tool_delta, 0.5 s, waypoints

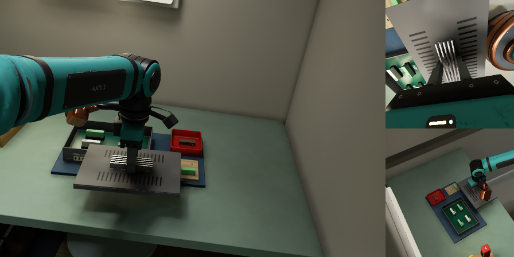R -78 547 773, 0 100 0, 1 0 -100, 33. Camera 653, 6 49 87, 99 -12 0

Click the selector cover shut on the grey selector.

R435350496500500500490
